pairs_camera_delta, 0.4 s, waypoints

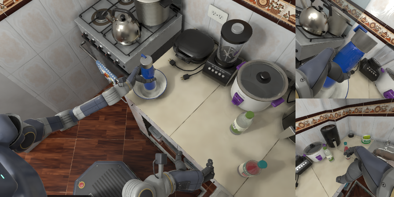R 152 198 680, 33 -32 89, 93 29 -24, 81, tips 14 -1 124, 24 95 125, 7 95 125, -10 40 66, -21 39 59. L 27 -120 1031, 97 0 25, 10 91 -41, 34, tips 16 -21 123, 21 -71 124, 4 -68 124, -12 -74 120, -28 -79 109. Camera 1024, -10 -42 -90

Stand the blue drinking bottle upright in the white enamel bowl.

R: position x=+0 y=+0 z=+0 grip=+1 thumb thumb_x=+0 thumb_y=+0 thumb_z=+0 index index_x=+0 index_y=+1 index_z=+0 middle middle_x=+0 middle_y=+0 middle_z=+0 ring ring_x=+0 ring_y=+1 ring_z=-1 little little_x=+0 little_y=+0 little_z=+0 | L: position x=+1 y=+8 z=+16 rotation rx=+0.0 ry=-0.1 rz=+0.0 grip=-15 thumb thumb_x=+2 thumb_y=-37 thumb_z=-11 index index_x=+0 index_y=+18 index_z=-4 middle middle_x=+0 middle_y=+13 middle_z=-6 ring ring_x=+0 ring_y=+5 ring_z=-1 little little_x=+0 little_y=+3 little_z=+0
